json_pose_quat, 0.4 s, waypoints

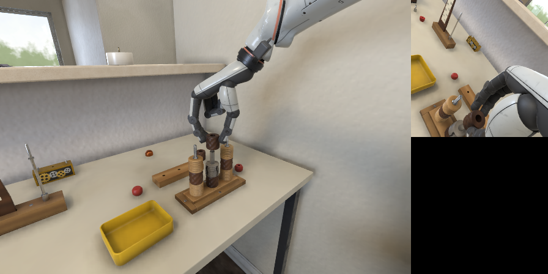R 546 -54 177, 1 0 -100, 88 47 0, 30, tips 22 40 176, 34 92 178, 9 92 178, -14 58 84, -30 58 76. Base. Camera 186 276 360, 72 -60 -36, -65 -76 -1
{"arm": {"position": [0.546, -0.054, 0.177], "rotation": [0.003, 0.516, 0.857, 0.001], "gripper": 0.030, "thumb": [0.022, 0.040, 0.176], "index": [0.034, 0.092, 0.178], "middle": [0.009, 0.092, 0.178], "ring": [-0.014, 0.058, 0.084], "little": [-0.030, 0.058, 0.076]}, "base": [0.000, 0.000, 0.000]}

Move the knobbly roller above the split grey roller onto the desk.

{"arm": {"position": [0.575, -0.102, 0.221], "rotation": [0.002, 0.516, 0.857, 0.001], "gripper": 0.015, "thumb": [0.023, 0.056, 0.172], "index": [0.033, 0.085, 0.176], "middle": [0.008, 0.083, 0.175], "ring": [-0.014, 0.060, 0.080], "little": [-0.030, 0.059, 0.073]}}
